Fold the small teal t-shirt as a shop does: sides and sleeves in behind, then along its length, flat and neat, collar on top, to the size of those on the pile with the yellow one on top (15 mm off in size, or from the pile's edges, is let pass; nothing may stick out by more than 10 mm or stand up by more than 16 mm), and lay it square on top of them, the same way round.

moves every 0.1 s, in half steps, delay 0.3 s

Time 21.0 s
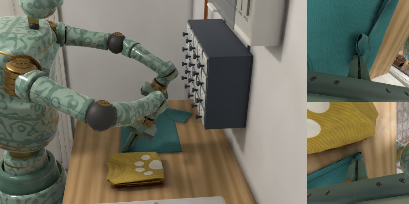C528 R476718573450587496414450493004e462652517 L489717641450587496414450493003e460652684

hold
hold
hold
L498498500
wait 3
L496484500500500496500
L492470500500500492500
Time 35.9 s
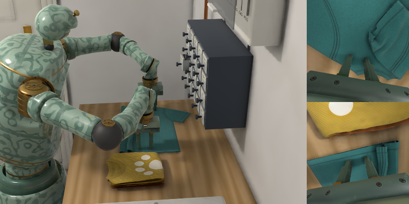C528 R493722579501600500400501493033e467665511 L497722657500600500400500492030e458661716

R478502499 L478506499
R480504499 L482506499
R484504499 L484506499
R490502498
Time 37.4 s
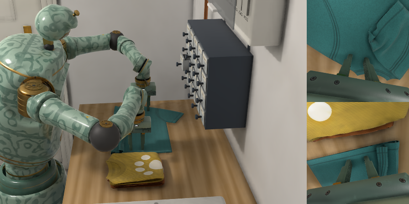C528 R485722579500600500400500492033e466664508 L490722656500600500400500492030e456660719

R474502499 L472506497
R474502497 L472506499
R474504497 L470504499
R474502497 L472504499
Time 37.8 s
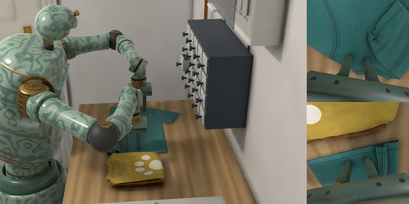C528 R481722578500600500400500493033e465664507 L485722656500600500400500492030e455660720

R474502497 L474506497
R474502497 L474506497
R476502499 L474504499
R478502499 L476504499
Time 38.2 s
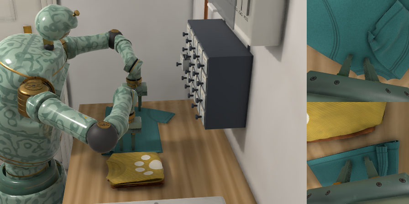C528 R476722578500600500400500493033e464664506 L480722655500600500400500492030e454660722

R482502499 L480506499
R486500499 L482502499
R492486498 L488488501
R496470500 L496474500
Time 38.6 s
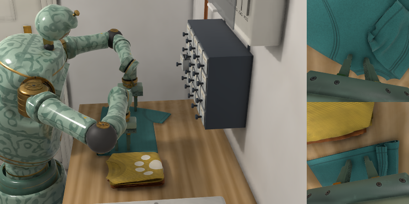C528 R471722578500600500400500493033e464664505 L475722655500600500400500492030e453659723

R500460500 L502462500
R502462500 L500462500
R500476500 L500474500
hold
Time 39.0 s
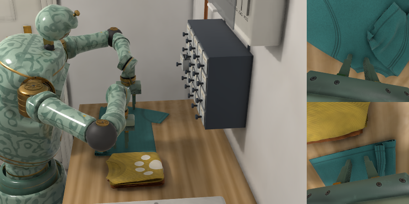C528 R470718577500600500400500492033e464661505 L474719655500600500400500492030e453657723

hold
hold
R500494500 L500496500
R500480500e494476500 L498482500500500498500e494476498
R498464500e486450501 L498464500e488454497
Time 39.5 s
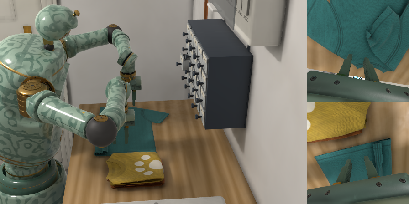C528 R470714577500600500400500493033e464658505 L474714655500600500400500492030e453654723

R496450500500500498500e482434501 L496448500e484440495
R496446500e482436501 L498446500e484440493
R500448500e482440501 L500448500e484444493
R500452500e482444503 L500452500e484448493
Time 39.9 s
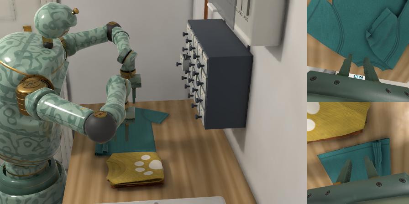C528 R470709577500600500400500492033e462649505 L474709655501600500400501492030e450645723

R498454500e484444503 L498454500e486450493
R498460500e484450503 L498460500e488456493
R502464500e486454503 L500466500e488460493
R502476500500500502500e486462503 L502476500e490466492
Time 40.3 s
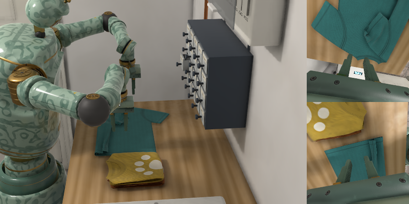C528 R470699577501600500400501492033e459639505 L474699655500600500400500492030e448636722

hold
L500500500500500500500
hold
L500496500
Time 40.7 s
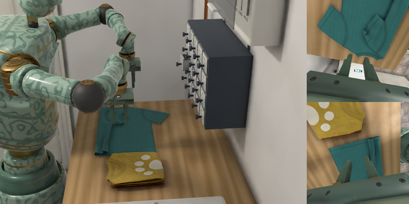C528 R470692577500600500400500492033e456629506 L474692655500600500400500492030e445628720

hold
L500494498500500498497
L510482494502500492500
L517468487501500484496
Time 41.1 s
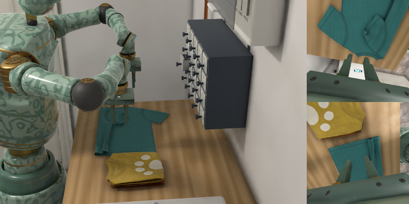C528 R470692578499600500400499492033e456629506 L474692655500600500400500492030e445627720

L521456483501500478500
L527452481501500474497
L533448478503500472500
L535448478503500470497
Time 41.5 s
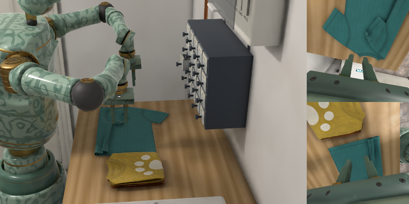C528 R470692577500600500400500492033e456629506 L476689654506600501400506492025e445625719

L539448476503500468500
L543448476502502466496
L545450476502502464500
L547454478502500462496
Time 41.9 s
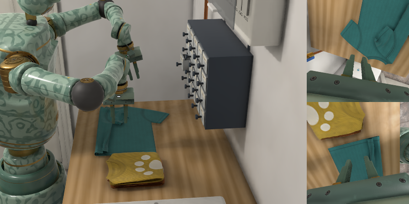C528 R470692577500600500400500492033e456629506 L484677649528596502404528492019e447618715

L549458480502500464500
L551462480502500464500
L551466480502500464500
L549472482502500464496
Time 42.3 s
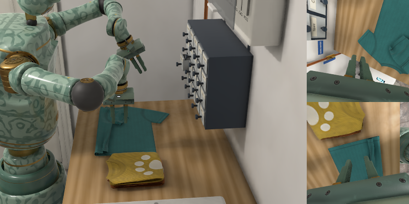C528 R470692577500600500400500492033e456629506 L494667644552585504415552493011e449614711

L549474484502502466500
L547478486503502468495
L543484486503500470500
L542488488503500472500
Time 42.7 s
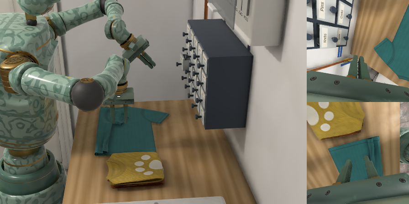C528 R470692577500600500400500492033e456629506 L503661640570571506429570494004e451615707

L538492490501500476500
L528494493501502482500
L516496497500500490500
L504498498500500496500
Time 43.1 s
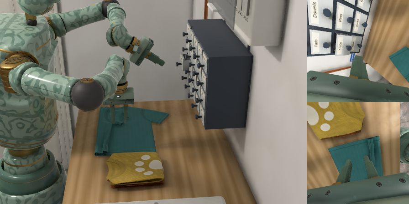C528 R470692577500600500400500492033e456629506 L513658638584554507446584496000e453618704

hold
hold
L508502502
L518506503
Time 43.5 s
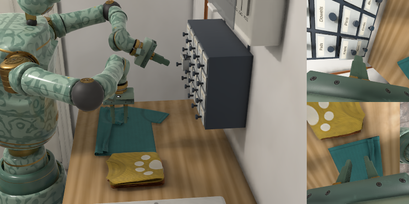C528 R470692577500600500400500492033e456629506 L518657637588547507453588496000e454620702

L524508503
L522506501
L518504501
L512500499
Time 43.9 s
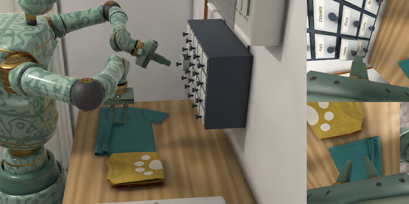C528 R470692577500600500400500492033e456629506 L519658637588547507453588497000e454621702

L510498502
L508498502
L510498502
L512498501
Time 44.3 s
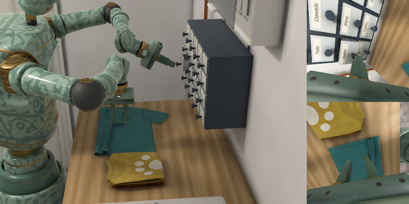C528 R470692577500600500400500492033e456629506 L524659637588547507453588497000e455622701

L510498502
L510498502
L510498502
L512498501
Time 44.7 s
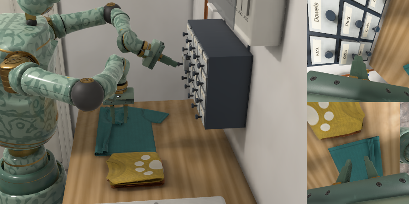C528 R470692577500600500400500492033e456629506 L526659637588547507453588497000e455622701

L510498502
L510498502
L510498502
L510498500
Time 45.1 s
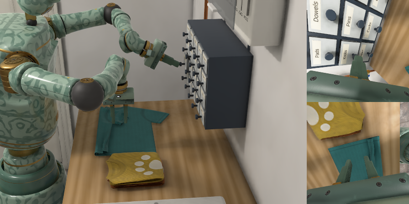C528 R470692577500600500400500492033e456629506 L528659638588547507453588497000e455623701

L506498500
hold
hold
L478500499500500500510
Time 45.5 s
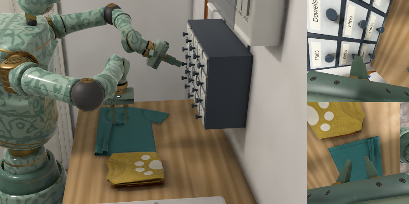C528 R470692577500600500400500492033e456629506 L530659638588547507453588496000e455623700

L452500496500500502507
L436502495500500504500e494486510
L438502497498500506500
L450514498498500508504
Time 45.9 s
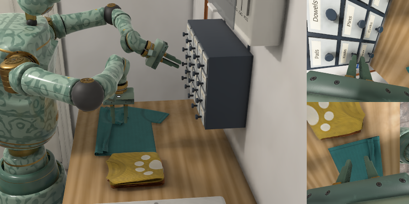C528 R470692577500600500400500492033e456629506 L526659637588548507452588497008e455623701

L464526500497502512505
L468538501495502514500
R500500500 L468542503493502516503
R508504500 L466546504493504518500
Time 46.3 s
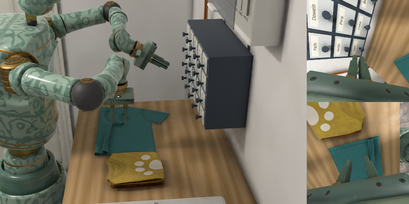C528 R470692577500600500400500492033e456629506 L516661637586551506449586496008e454621703

R518508499 L468548501493504518500
R526512499 L470552503493504520500
R530514499 L472556503491504522505
R530516499500500502500 L476558503491504522500
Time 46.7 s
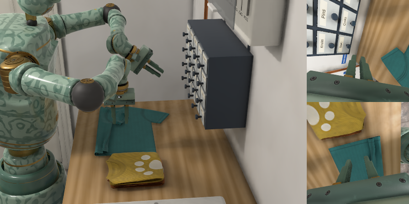C528 R471692577500600500400500492033e456629506 L509670637579562501439579493011e453624706

R532516499 L478560503491504522503
R534518498 L482560503489504525500
R534520498 L486558505489504525504
R534520498500500500500 L490558504489504525500e493522512
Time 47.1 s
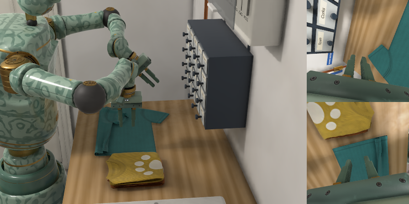C528 R479696577498600500400498492033e457632508 L504684638567574494426566490019e451631710

R532522497 L496558504489504525503
R532522497500500502500 L500556504489506525500
R530524499 L504554504489506527500
R528524499 L508548504489504527500
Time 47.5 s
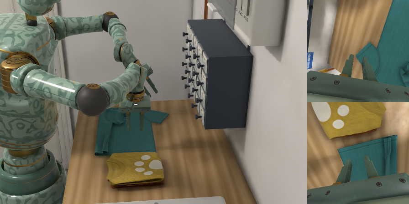C528 R485700577498600500400498492033e458635510 L502695639554583487416553488026e450636713

R528526497 L510544504491504524506
R524526499500500500500 L512540503491506522500
R522524499 L516536503489506523500
R518524499500500500500 L518530503491504522500
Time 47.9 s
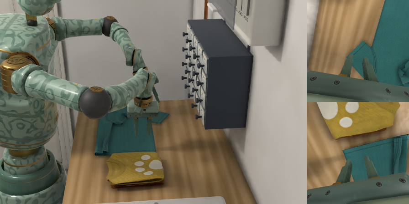C528 R492705576497600499400497492033e460638512 L503706640537590478407535487032e449641713

R516524497 L520526503491504520505
R514524497 L520520501493504520500
R512522499500500502500 L518518503493502518500
R508520500 L518512503493502516500
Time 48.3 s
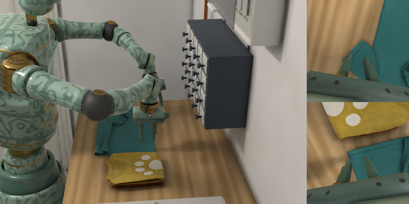C528 R497711576496600500400496492033e461642515 L507714640520593471402518489037e450646710

R506518500 L518510503495504516503
R506516498 L518506501495502514500
R504514498 L516504499495502512500
R502514500 L510504502
